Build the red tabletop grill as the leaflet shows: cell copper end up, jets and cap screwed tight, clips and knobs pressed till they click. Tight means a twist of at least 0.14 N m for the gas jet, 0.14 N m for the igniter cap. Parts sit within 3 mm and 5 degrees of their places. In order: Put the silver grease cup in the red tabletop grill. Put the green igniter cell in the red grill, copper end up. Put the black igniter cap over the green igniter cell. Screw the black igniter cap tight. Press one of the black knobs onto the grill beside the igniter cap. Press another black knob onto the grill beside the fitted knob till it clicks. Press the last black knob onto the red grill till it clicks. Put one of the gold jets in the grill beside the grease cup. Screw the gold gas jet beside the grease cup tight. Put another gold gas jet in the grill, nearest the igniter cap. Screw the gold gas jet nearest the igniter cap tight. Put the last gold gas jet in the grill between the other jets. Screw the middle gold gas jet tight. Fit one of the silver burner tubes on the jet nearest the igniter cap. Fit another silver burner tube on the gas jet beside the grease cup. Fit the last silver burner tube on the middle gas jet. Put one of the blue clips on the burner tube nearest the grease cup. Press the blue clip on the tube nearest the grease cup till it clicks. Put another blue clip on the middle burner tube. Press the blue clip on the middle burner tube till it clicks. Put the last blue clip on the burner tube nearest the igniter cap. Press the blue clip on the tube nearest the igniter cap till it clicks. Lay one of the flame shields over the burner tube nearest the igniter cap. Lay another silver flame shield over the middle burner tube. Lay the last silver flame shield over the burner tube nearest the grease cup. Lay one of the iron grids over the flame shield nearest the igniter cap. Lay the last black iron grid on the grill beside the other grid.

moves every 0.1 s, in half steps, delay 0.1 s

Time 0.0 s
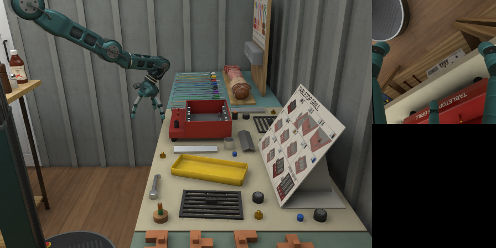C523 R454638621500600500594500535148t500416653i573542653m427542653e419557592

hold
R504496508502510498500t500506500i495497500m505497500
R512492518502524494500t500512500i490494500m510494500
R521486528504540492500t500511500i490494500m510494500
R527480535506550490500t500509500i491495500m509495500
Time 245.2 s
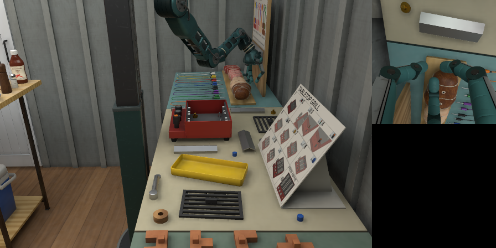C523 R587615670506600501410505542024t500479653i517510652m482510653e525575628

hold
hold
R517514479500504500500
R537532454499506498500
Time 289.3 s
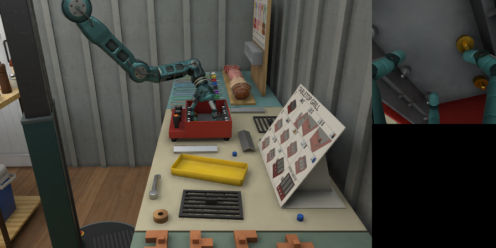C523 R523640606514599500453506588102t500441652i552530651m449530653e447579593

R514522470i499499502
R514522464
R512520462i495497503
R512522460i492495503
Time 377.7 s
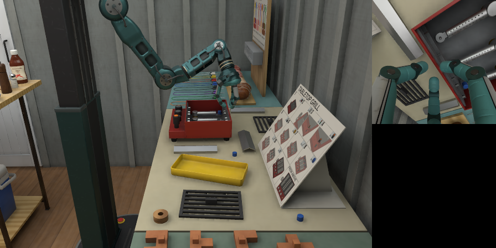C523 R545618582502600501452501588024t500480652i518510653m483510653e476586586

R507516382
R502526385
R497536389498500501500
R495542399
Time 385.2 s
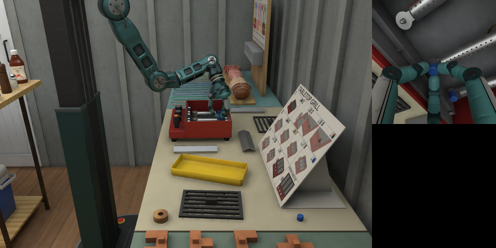C523 R537637602503600500452502588016t500482652i513508652m487507652e467590592

R500494500m498501500
R500488500
R502484499t500501500
R502486499
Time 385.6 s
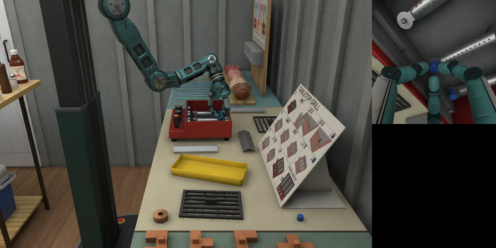C523 R537635602503600500452502588018t500481652i514508652m486508652e467590592

Ri502501500m499501500
R499496498t500499500
hold
R500500500m499501501
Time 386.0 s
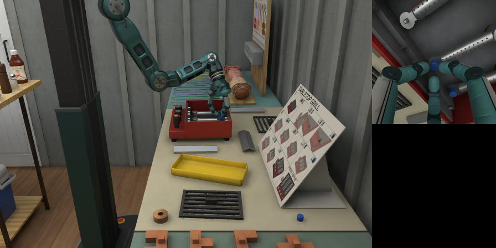C523 R537634601503600500452502588020t500482652i516509652m485509652e467589592

Rt500502501i499499501m501499501
Rt500504500i497498500m503498500
Rt500505500i496498500m504497500
Rt500505500i495497500m505497500
Rt500505500
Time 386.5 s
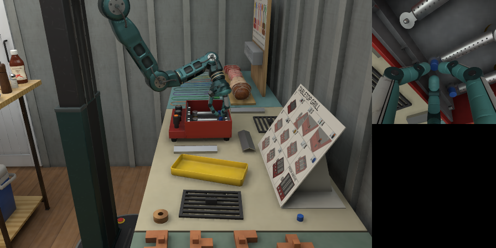C523 R537634601503600500452502588013t500485652i513508652m487507652e467589592

Rt500505500i496498500m505497500
Rt500505500i495497500m505497500
Rt500505500m505497500
R500502500t500505500i495497500m505497500
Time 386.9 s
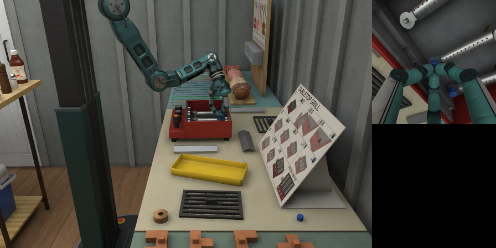C523 R537634601503600500452502588003t500491652i509505653m492505653e467589592

R500508500t500504498i495497497m505497497
R500514500t500505497i494496496m507496496
R500520500t500506497i493496496m507496496
R500522500
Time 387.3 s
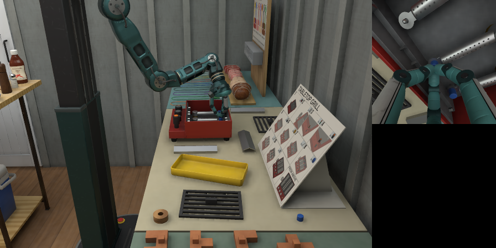C523 R537635601503600500452502588000t500492653i507504653m493504653e467589592

R497526499
R497530499
R499532498t500505498
Ri494497498
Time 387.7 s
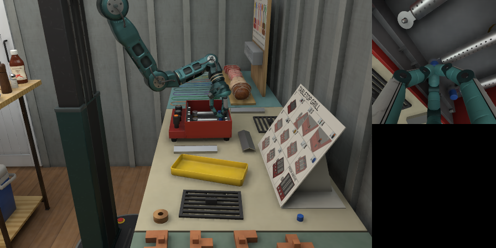C523 R537636601505600500452502588000t500493653i507504652m494504653e467589592

hold
hold
R499516498t500503498i496498498m504498498
R499500498t500496499i502501500m497501499
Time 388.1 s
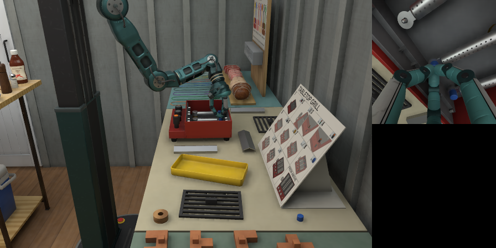C523 R537636601505600500452502588000t500493653i507504652m493504653e467589592

R500478500t500488499i509505500m490506500
R499454498t500487500i511506500m488507500
R497428493498502501500t500490500
R499418478496504502500t500496500m495503500
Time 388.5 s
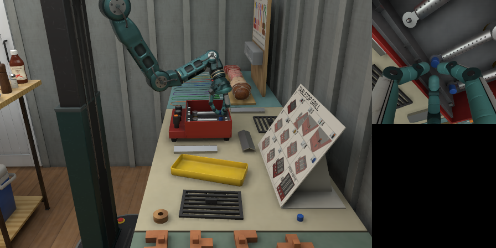C523 R537627601503600499453502588022t500480653i516509652m483510652e469589592

R507432444494508505500
R512456406493512508500
R513472384493514508500t500501500m501500500
R507478378494514505500
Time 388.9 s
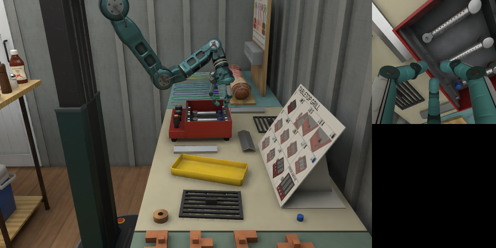C523 R539617587500600496458504591026t500479652i518510652m481511652e473587590

R503482377495512504500
R499484379495512504500
R496484387495510504500
R496486396496510502500
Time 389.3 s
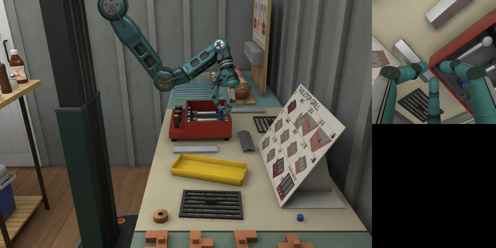C523 R539613562495600493467505594025t500480652i518510652m482510652e476586581

R496490409498508501500
R496492425498506501500
R498494457
R498496486
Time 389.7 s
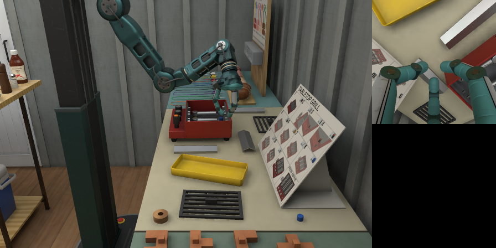C523 R538611544494600492471506596025t500480652i518510652m482510652e478585572

R498500501
hold
hold
hold
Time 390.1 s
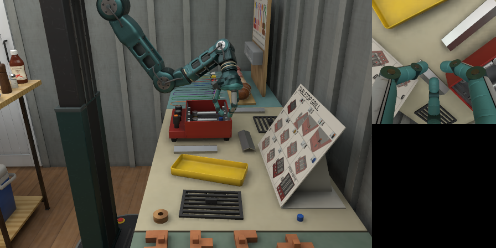C523 R538611543494599492471506596025t500480652i518510652m482510652e478585572

B499500497
B495500490
B490500478
R497498499 B485500464
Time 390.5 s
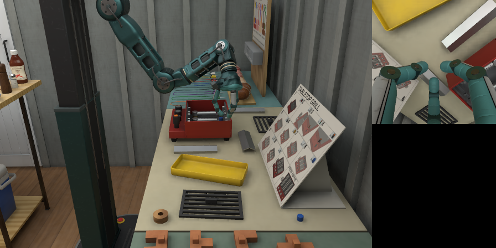C523 R537611542494599492472506596025t500480652i518510652m482510652e477585571

B481501452
R495498496502502499500 B476501442
B472502434
B469502425
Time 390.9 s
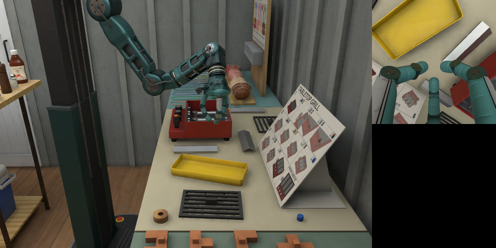C523 R522611526493600493486506599025t500480652i518510652m482510652e469585565

B466503419
B465503417
B464503415
B464503415
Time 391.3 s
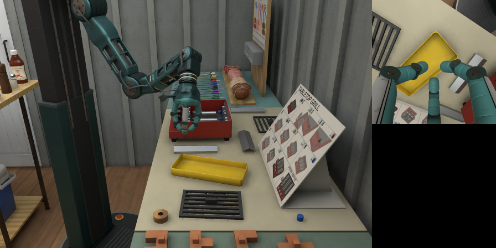C523 R489611504492600496512505599025t500480652i518510652m482510652e446585553

R500500500 B464503417
B466503422
B469503428
B472503435
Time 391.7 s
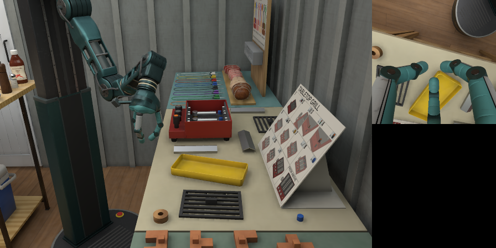C523 R456611491491600498534505594025t500480652i518510652m482510652e425585549

B476502445
R504502502 B480502457
B485502467
R504500500 B490501478
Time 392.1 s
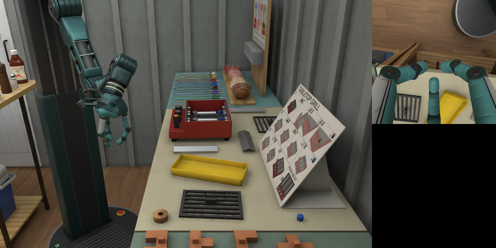C523 R436611488491600499546505589025t500480652i518510652m482510652e414585549

R504500500
B502501501
B511501507
B520501513
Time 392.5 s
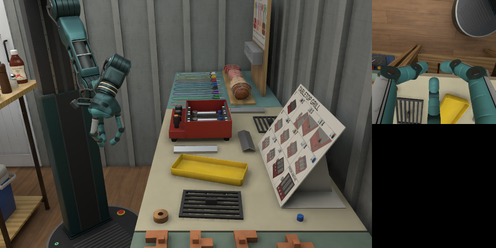C523 R434611487491600499547506588025t500480652i518510652m482510652e412585549

B530502518
B539502522
R506502496 B547502525
R505502498 B554502530
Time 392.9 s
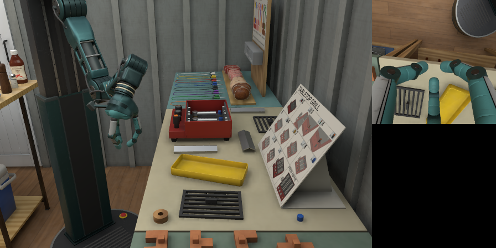C523 R453611481491600498541506591025t500480652i518510652m482510652e426585541

B560502536
B565503540
B568503544
R504502500500498500500 B571503545
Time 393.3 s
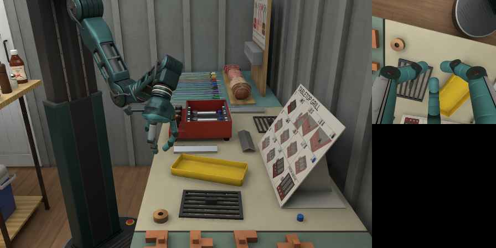C523 R481611473491600497531505595025t500480652i518510652m482510652e444585532

B572503545
B572503546
B570503545
B568503543
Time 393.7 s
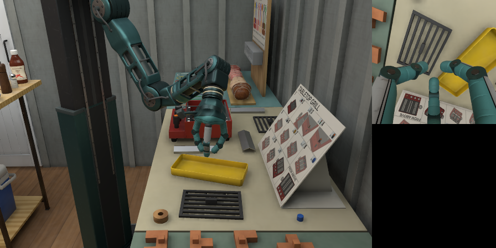C523 R519611468492600496517505598025t500480652i518510652m482510652e474585521

R499498502 B564503541
B558502537
B552502532
B545501527
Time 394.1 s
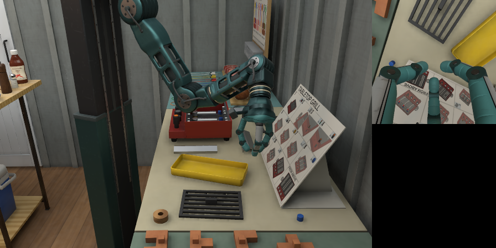C523 R552611467492600495505505600025t500480652i518510652m482510652e502585515

B537501523
R496498501 B528501517
R494498500 B518501511
B509500503
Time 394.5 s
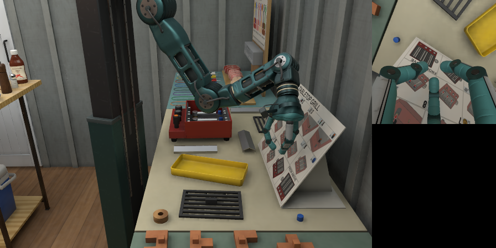C523 R570611469492600494498505600025t500480652i518510652m482510652e519585513

hold
hold
hold
hold
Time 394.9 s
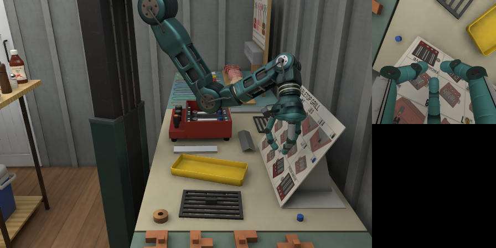C523 R570611468493600494498505600025t500480652i518510652m482510652e521585512

hold
hold
hold
hold
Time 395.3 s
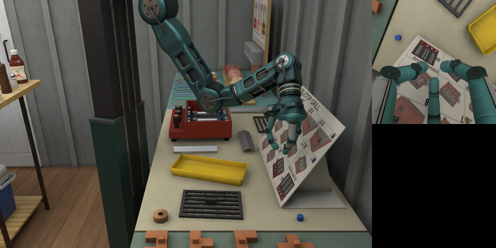C523 R571611469492600494498505600025t500480652i518510652m482510652e521585512

R498504467502504499500t500498500i501500500m499501500
R499508430506506498500i502501500m498501500
R500512401507508496500t500498500
R499518385507510496500
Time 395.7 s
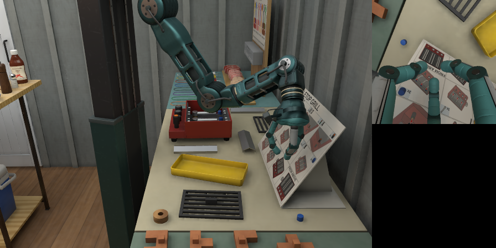C523 R571612457493600498502502600028t500478652i519511652m481511652e522582505

R507528381506512495500
R517540394505510493500
R530558427501504492500
R537574463496500493500
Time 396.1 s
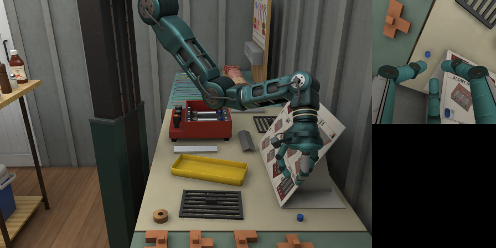C523 R574621436497600503508497600029t500478652i520511652m480511652e526573492

R528576499495494494500
R515570521496490495500
R504558523497492497500
R499544514497496497500
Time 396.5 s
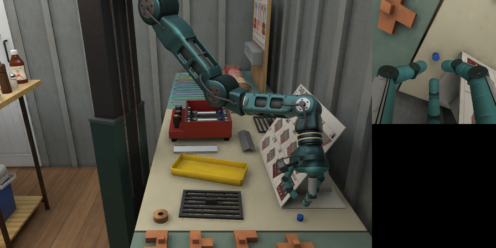C523 R578634437499600501504499600029t500478652i520511652m480511652e526573493

R500524506
hold
hold
R500500500
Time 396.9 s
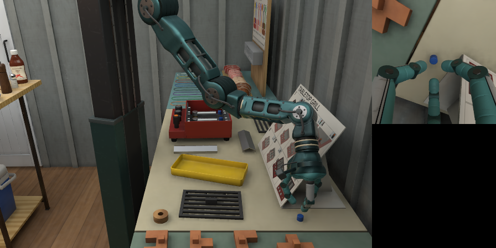C523 R578639438500600500503500600029t500478652i520511652m480511652e525575495

R500504500
R500522500498498501500
R502540499
R500544500
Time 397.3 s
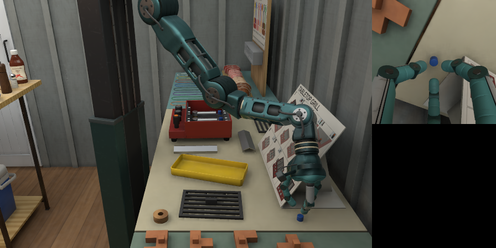C523 R578642438500600500502500600029t500478652i520511652m480511652e526575495

R500534500
R500524500500500500500
R500516500
R500508500
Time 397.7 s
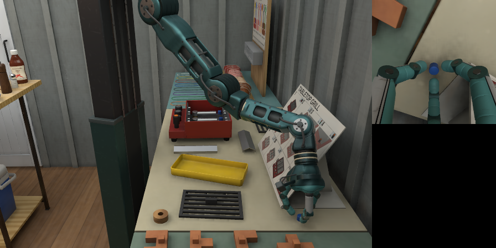C523 R578648438500600500502500600029t500478652i520511652m480511652e527573494

hold
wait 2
Rt500505500i496497500m504498500
hold
Rt500505500i496497500m504498500
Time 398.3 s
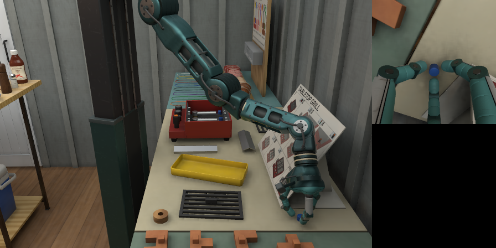C523 R578649438500600500502500600027t500479652i519511653m481511652e528572493

Rt500505500i495497500m504497500
Rt500505500m504497500
Rt500505500i495497500m504497500
Rt500501499i497498498m502499498
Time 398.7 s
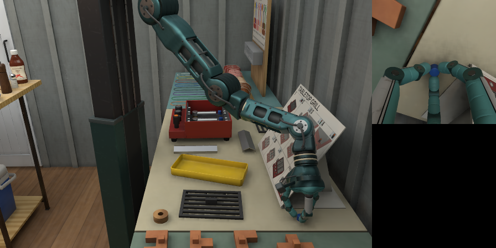C523 R578649438500600500502500600016t500485653i514508653m485508653e528572493

Rt500504497i493496496m506496496
Rt500508496i489494494m510494494
Rt500509496i489494494m511494494
R500488500
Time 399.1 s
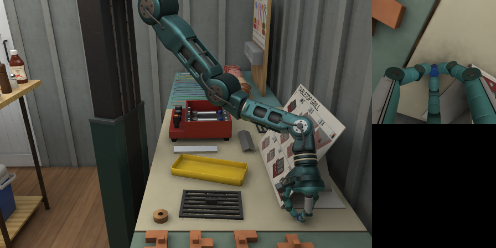C523 R578649438500600500502500600013t500486652i513507652m486508652e528572493

R500466500
R500440497500504500500
R502420490499508498500
R493406485495516497500
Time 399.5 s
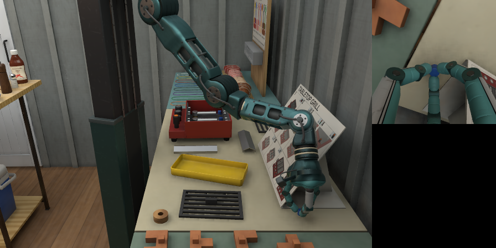C523 R578642437500600500503500600013t500486652i513507652m487508652e526574494

R477400485490524495500
R465410506489524493500
R461426544488516492500
R468448583488506495500
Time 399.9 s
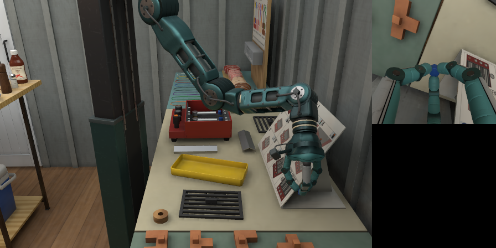C523 R573621436504600492519507598013t500486652i513507652m487508652e521580499

R485466609489500496500
R500478618490496498500
R509486616493492498500
R512488603497490500500
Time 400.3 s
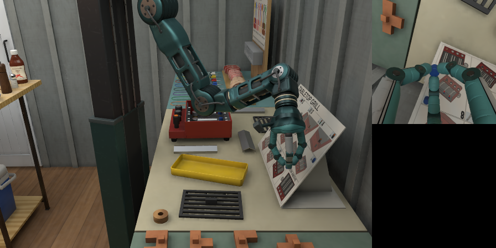C523 R570614455508598484519514597013t500486652i513507652m487508652e516587510

R510490589499492498500
R506492563500494500500
R505496530
hold
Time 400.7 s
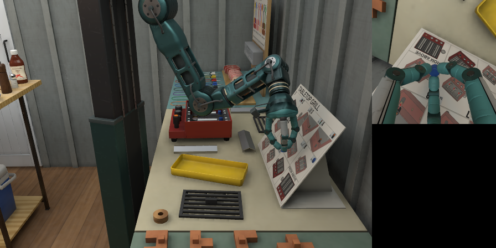C523 R572611474510598482514516598013t500486652i513507652m487508652e514590519

R502502499
R499502498502500499500
hold
R500500500
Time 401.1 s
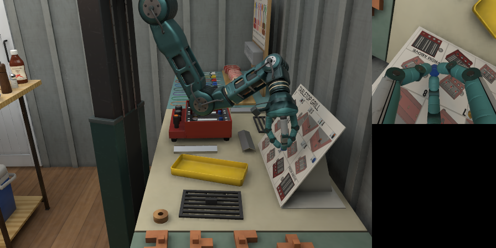C523 R572612474510598483513515598013t500486652i513507652m487508652e514590519

B497500500
B490500503
B478500506
B466500510
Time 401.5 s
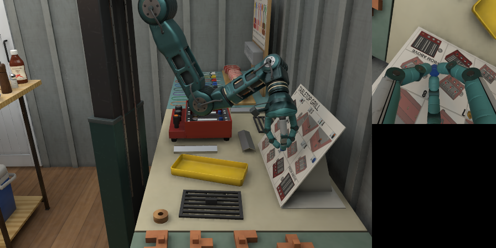C523 R571612475510598484513515598013t500486652i513507652m487508652e510590520

B456499514
B447499517
B440499517
B435499518
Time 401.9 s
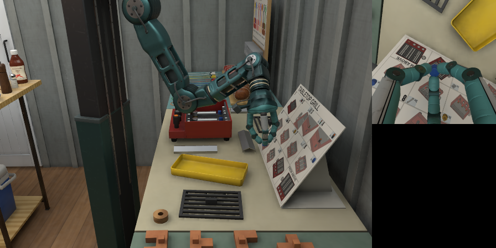C523 R557612485511598484510515598013t500486652i513507652m487508652e497590527

B432499520
R498498501 B431499520
B432499519
B437499519
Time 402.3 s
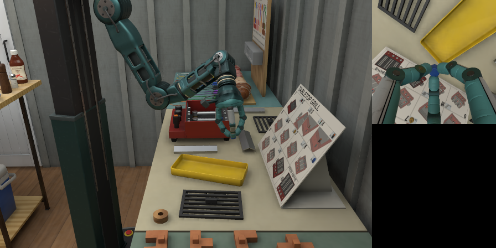C523 R533612500512598484505515599013t500486652i513507652m487508652e471590538

B443499516
R505504497 B450499514
B460499511
B470499508
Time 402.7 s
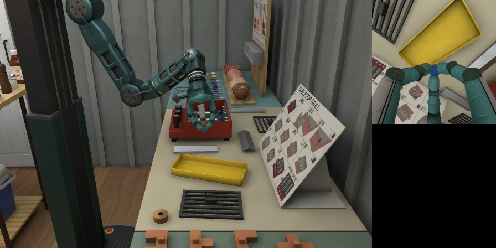C523 R512611512513598485500515599013t500486652i513507652m487508652e448590547

B482500504
hold
Ri489494494m509494496
hold
